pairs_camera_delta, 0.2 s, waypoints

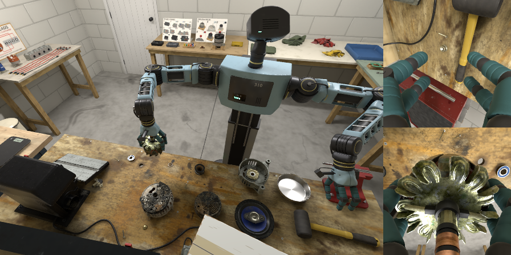R -187 76 898, 2 72 69, -98 -13 15, 95, tips 20 -55 131, 19 55 132, -19 56 132, -19 -56 132. L 547 274 681, 6 98 21, 14 -21 97, 47, tips 19 32 131, 19 -31 131, -19 -31 131, -19 31 131. Base. Camera 885, -3 -72 -69

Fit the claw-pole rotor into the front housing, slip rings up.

R: position x=+69 y=+0 z=-15 rotation rx=-0.5 ry=-5.5 rz=-5.9 grip=-14 thumb thumb_x=-1 thumb_y=+27 thumb_z=+1 index index_x=+0 index_y=-40 index_z=-1 middle middle_x=+0 middle_y=-43 middle_z=-2 ring ring_x=+0 ring_y=+42 ring_z=-1 | L: position x=+1 y=-1 z=+0 rotation rx=-0.1 ry=-0.1 rz=+0.2 index index_x=+0 index_y=+0 index_z=+0 middle middle_x=+0 middle_y=+0 middle_z=+0 ring ring_x=+0 ring_y=+0 ring_z=+0 | base forward=+0 left=+0 turn_left=+0.0
